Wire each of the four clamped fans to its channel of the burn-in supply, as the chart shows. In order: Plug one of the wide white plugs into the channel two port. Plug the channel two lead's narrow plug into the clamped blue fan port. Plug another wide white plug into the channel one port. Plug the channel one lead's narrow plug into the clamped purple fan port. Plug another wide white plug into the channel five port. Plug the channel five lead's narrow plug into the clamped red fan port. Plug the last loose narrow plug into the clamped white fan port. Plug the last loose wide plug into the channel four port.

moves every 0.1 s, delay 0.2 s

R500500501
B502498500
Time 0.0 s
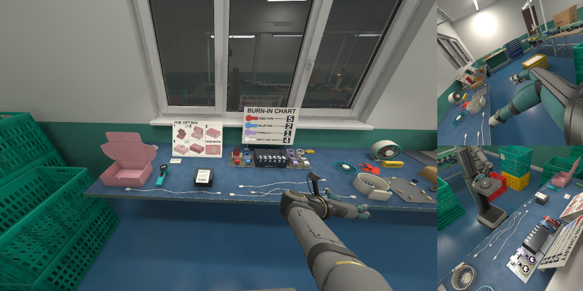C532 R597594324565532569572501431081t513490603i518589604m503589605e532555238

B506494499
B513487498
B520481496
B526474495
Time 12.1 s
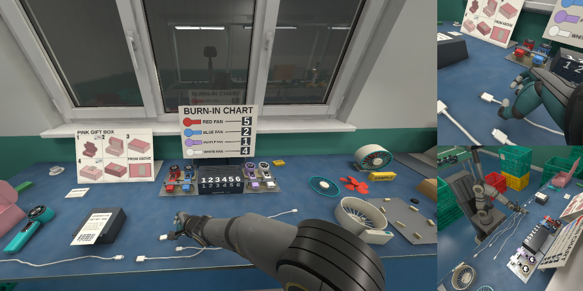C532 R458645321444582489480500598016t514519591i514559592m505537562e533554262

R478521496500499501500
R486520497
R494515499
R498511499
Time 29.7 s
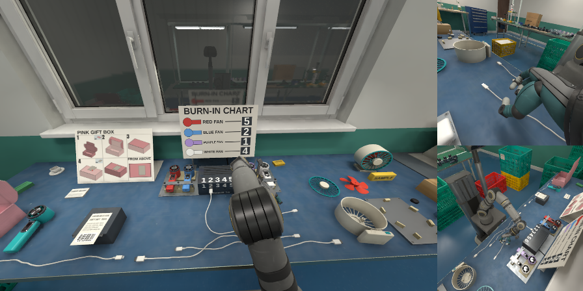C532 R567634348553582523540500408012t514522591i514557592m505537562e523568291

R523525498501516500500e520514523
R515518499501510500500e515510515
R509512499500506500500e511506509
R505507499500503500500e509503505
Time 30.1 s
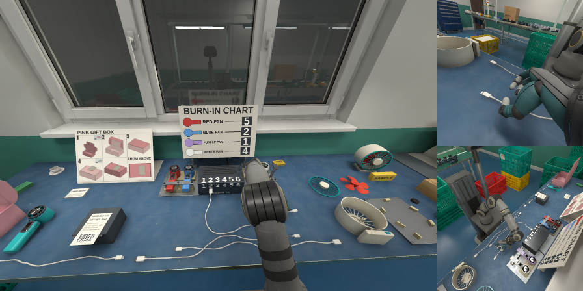C532 R577643347557582511519500402012t514522591i514557592m505537562e530573299

Re507501502
R501501500
hold
hold
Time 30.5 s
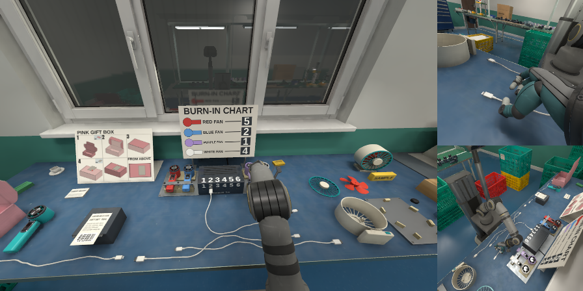C532 R579645347557582508515500401012t514522591i514557592m505537562e532573300

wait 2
R509504501500499501500
R518508502500497501500e512501503
R527514502500496500500e516503506
R530517503500495500500
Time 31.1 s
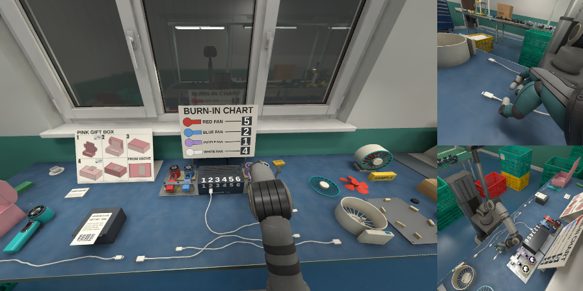C532 R580646347557582509515500401012t514522591i514557592m505537562e533574301

R524519502
R515518502
R507515501e507506505
R503511501e507504503
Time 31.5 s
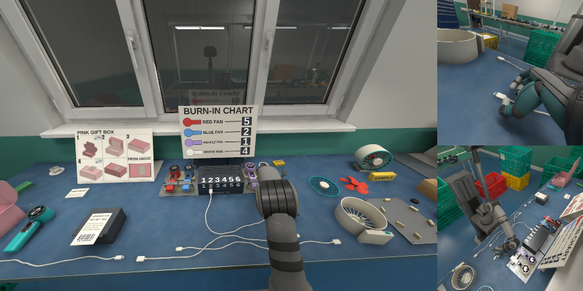C532 R589652348556582511520500402012t514522591i514557592m505537562e538576303

R502507500
R501504500
R501502500
Rt500499500
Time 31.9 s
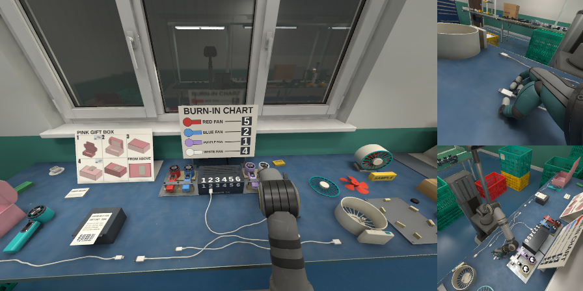C532 R590655348556582512520500402012t514522591i514557592m505537562e539577304

hold
Rt500499500
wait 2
Rt500504500i500496500
hold
Rt500504500i500496500
Rt500503500i501496500
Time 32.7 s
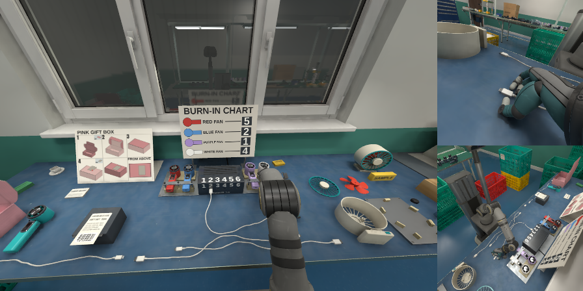C532 R590656348556582512520500402009t515524590i515555591m505537562e540577304

Ri501496500
Rt500502500i501496500
Rt499502500i500496500
Rt499503500i500496500
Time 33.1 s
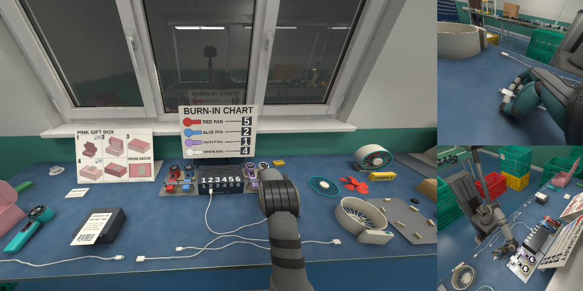C532 R590656348556582512520500402005t515526590i516550591m505537562e540577304

Rt499500500i500499500
Rt500505497i501494497m500500498
R500500500t501512494i502489493m500500497
R500498500t502516491i503485490
R500494500t501514492i502487491m500500497
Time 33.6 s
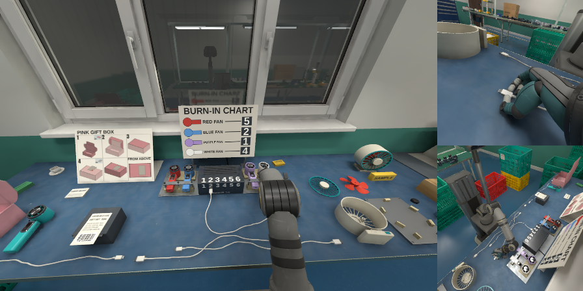C532 R590656348556582512520500402002t515528590i516548591m505537561e540577304

R498487500t501511495i501489494
R496480500t501508497i501492496m500500497
R494471500
R493466500m500500497
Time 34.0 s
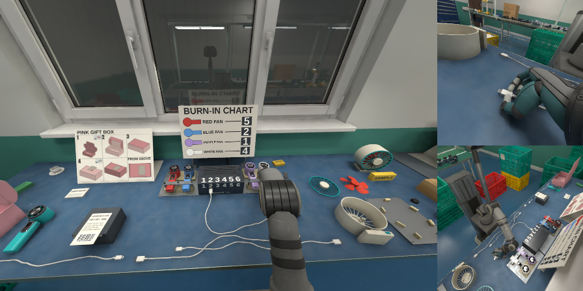C532 R590653348556582512520500402002t515528590i517548591m505537558e539575303

R494469500
R495477500
R498487500m500500498
R499494500
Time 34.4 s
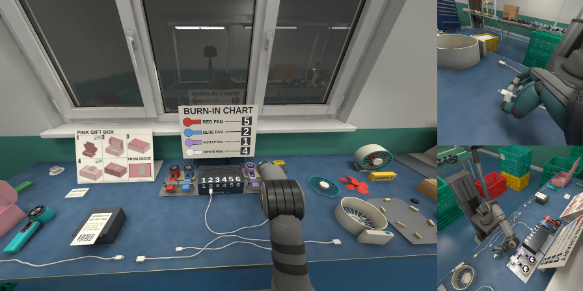C532 R588643348556582512520500402002t515528590i517548592m505537555e539571299

hold
hold
hold
R489497500500496500500
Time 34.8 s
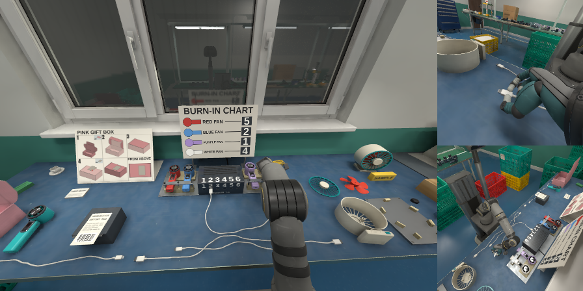C532 R587641348556582512520500402002t515528590i517548592m505537553e539571298

R476494500500492500500
R458490500500486500500
R446487499500482500500
R438486499500479500500m500501499
R436486498500479500500t502509496i501490494
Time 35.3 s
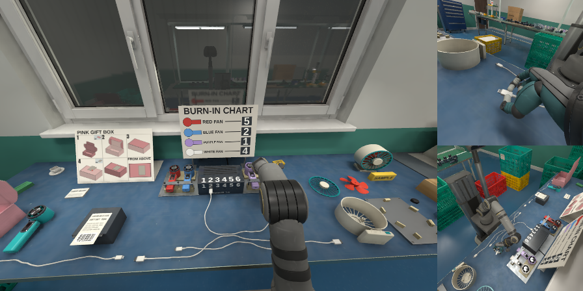C532 R578639348555582517530500405002t515528590i517548592m505537553e535567293

R435488498499479500500t502511495i501489493
R435490498499479500500t502513494i501487492
R435493498500478500500t502515492i501486490
R435494498500478500500t502516491i501484489
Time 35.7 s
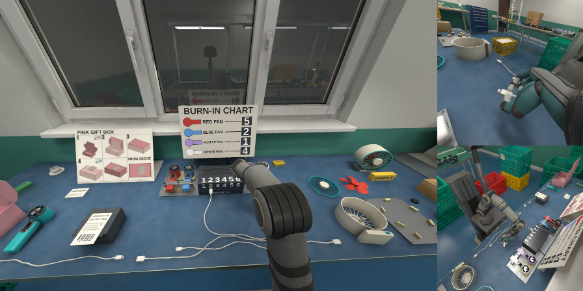C532 R557634348549582530553500415002t516528590i518548592m505538552e530562285

R435496498500479501500t502517490i502483488
R435497498500479501500
R435498498500479501500
R435499498500478500500t502516491i503485489
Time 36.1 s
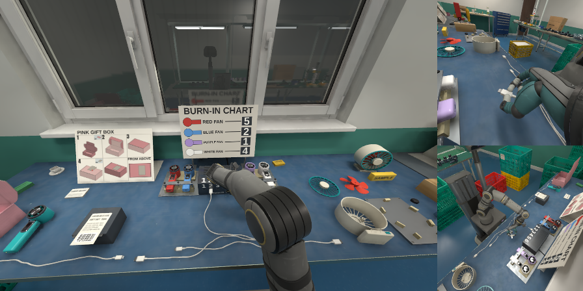C532 R534632347540582542572500431002t515528590i516548592m505538552e526561282

R435500498500478500500t502511494i502489493
R435501498500478500500t501508496i501492495
R435503498499479500500e477508499
R435504499500478500500
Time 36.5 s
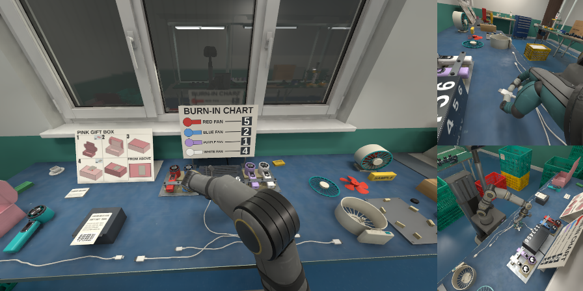C532 R512632347528582550587500451002t516528590i515548592m505538552e520563281

R435506500500478501500
R436509501500478501500t501510495i502490494
R437513502500478501500t501512494i503489493
R440516503500479500500t501513493i503487492
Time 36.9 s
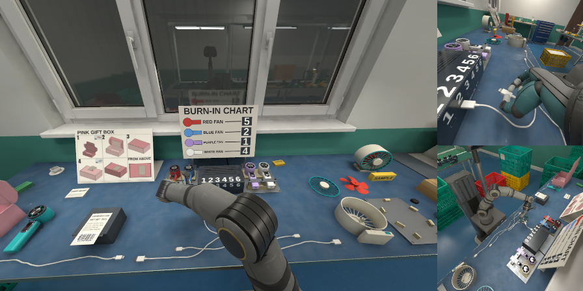C532 R487634347513582556597500477003t516528590i515548592m505538552e512567281

R449516504500482500500t501515492i503486491
R460513504500486501500t502517490i504484489
R474509503500490501500
R483506502500493501500
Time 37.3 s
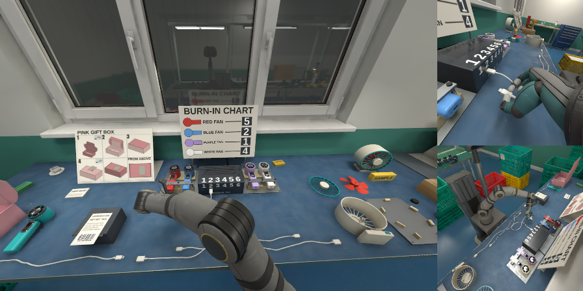C532 R470639348503582557600499497002t516528590i515548592m505538552e504573283

R491503501t501514493i503487492
Rt500509496i502491495
R499500501501499500500t500508496i502492495
hold
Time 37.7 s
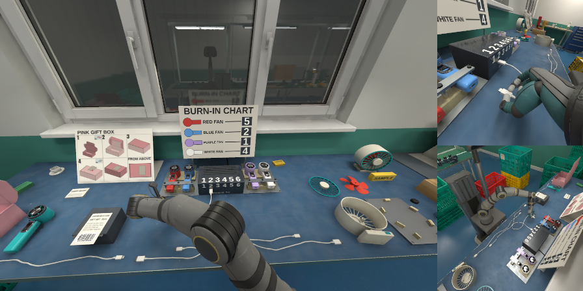C532 R463641348498582557600500505002t516528590i515548592m505538552e502575284

hold
hold
hold
R501503509499500499500t501509495i501490494
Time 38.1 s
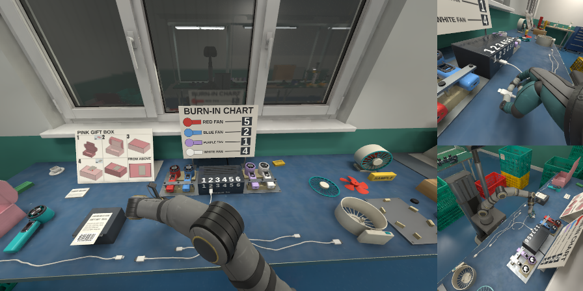C532 R463641348497582558600500505002t516528590i517548592m505538552e502575284

R501506518498500498500t501510495
R502509528497500497500t500511495i500489493
R501509531498501497500
R501507528t501511495
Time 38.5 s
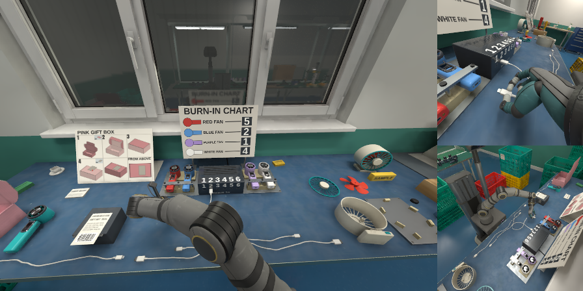C532 R463642352499583556600498505002t516528590i519548592m505538552e501578286

R500504522500500499500t502512494i498488492
R501501515t503515493i498486491
R501500509t503511495i499489493
R500499505
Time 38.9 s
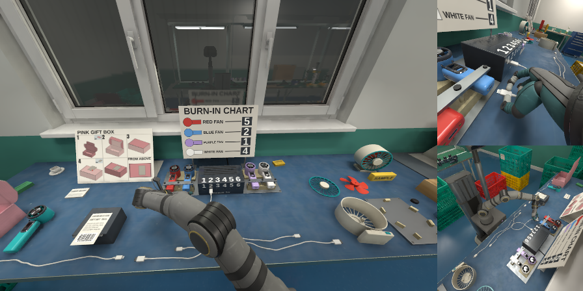C532 R463645360501584555600496504002t514528590i518548592m505538552e499585290

Ri502489493
R500499502
hold
hold
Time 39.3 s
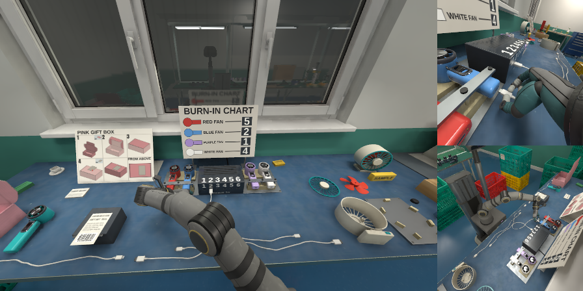C532 R463645362501583555600496505002t516528591i516548592m505538552e499585291

hold
hold
hold
hold
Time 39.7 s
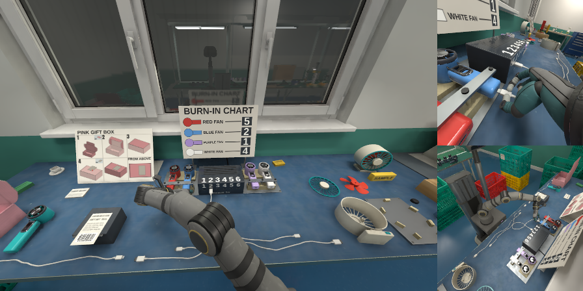C532 R463645362501583555600496505002t516528591i518548592m505538552e499585291

R501499500500501500500
R501499500500502500500
R501499501
R501499502
R501499503
R501499504500501500500
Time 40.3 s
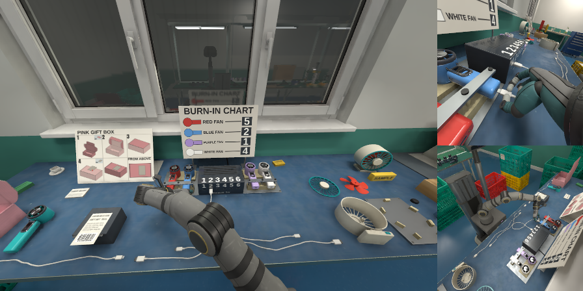C532 R463645363502583555600496503002t516528591i518548592m505538552e498586291

R500500505500502500500
R500500505500503500500t502512493i500488492
R500500505500503500500t503515492i501486490
R500500505500503500500t503517491i501484489
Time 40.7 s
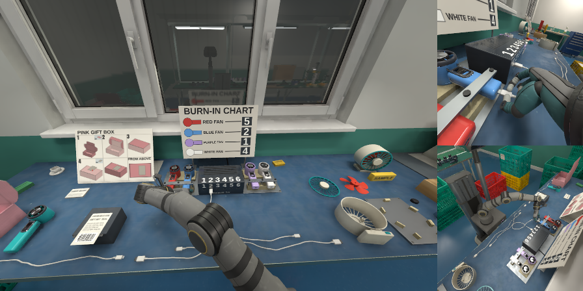C532 R463645364503583555600496501002t515528591i517548592m505538552e498588292

Rt504519489i503483488
R501500504t505521487i505481486
Rt505523485i505479484
hold
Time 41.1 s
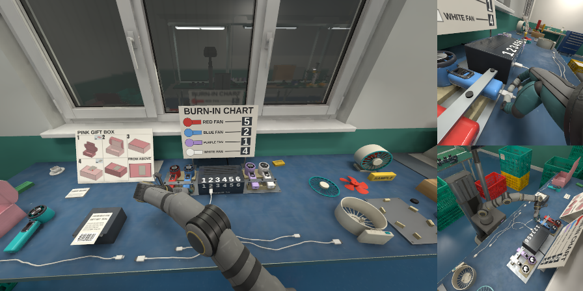C532 R463644364504583555600495499002t515528591i516548592m505538552e497590293

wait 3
R502500503
R502499502
R502499503
R502500504
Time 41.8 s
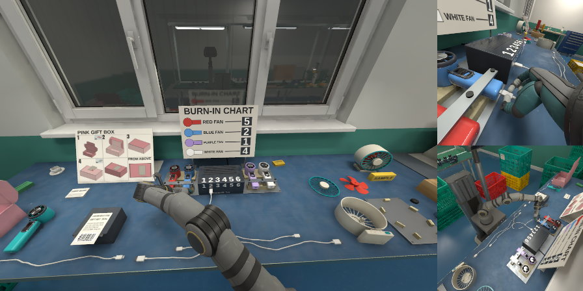C532 R463644364504583555600495499002t515528591i515548592m505538552e497590293

R502500505
hold
R501500505
R501500505
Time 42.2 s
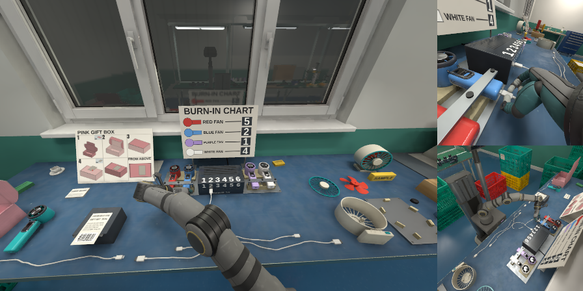C532 R463644364504583555600495499002t515528591i515548592m505538552e497590293

hold
hold
hold
R502500506500501501500
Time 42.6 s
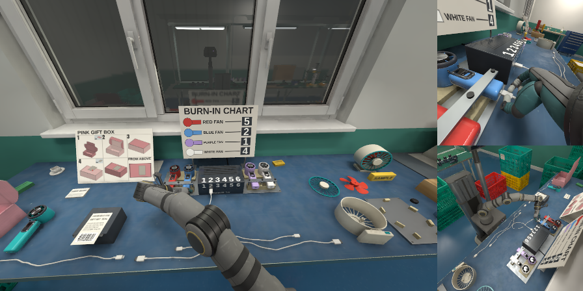C532 R462644365504583555600495499002t515528591i515548592m505538552e496591293

R502500507
R502500508
R502500508500501500500
R502500507
R501500508500501500500
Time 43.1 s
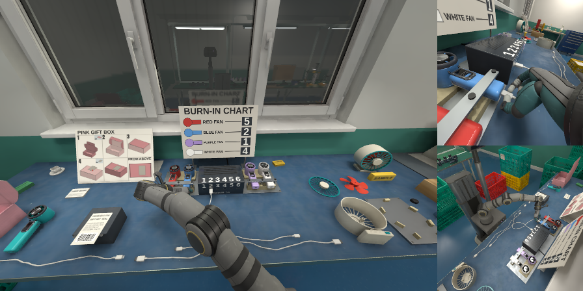C532 R463644365504584555600496498002t515528591i515548592m505538552e496591293

hold
hold
hold
hold
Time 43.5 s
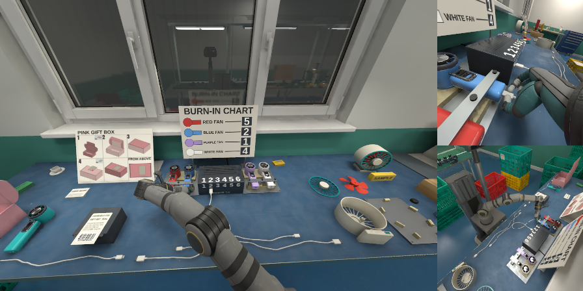C532 R462644366505584555600496497002t514528591i515548593m505538552e496593294

hold
hold
hold
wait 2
R502501506
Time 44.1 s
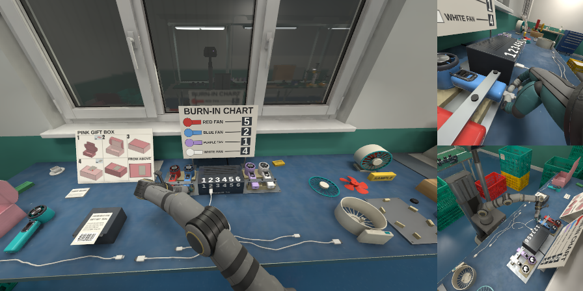C532 R462644366505584555600496497001t514529590i515548592m505538552e496593294

R503502506
R503502507
hold
R502502507
hold
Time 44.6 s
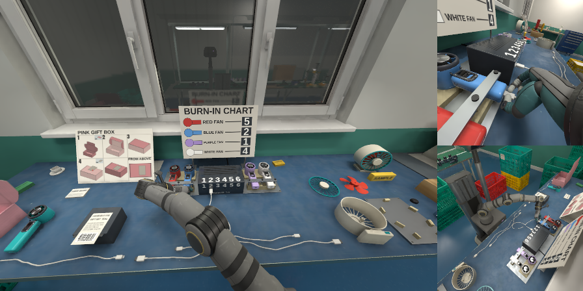C532 R462644367505584555600496497001t514529590i515548592m505538552e496593294

Rt504522486i505479483
hold
hold
hold
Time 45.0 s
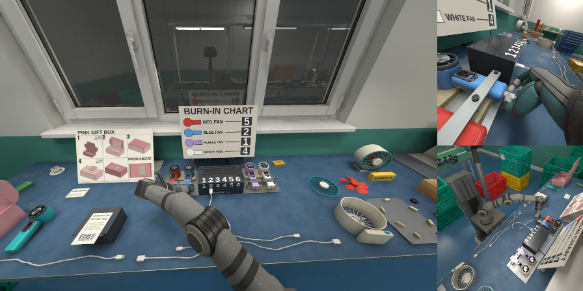C532 R461643373505583555600496497001t513529590i515548593m505538552e494593301

hold
R502501504
R501501503
R501500502
R501500501
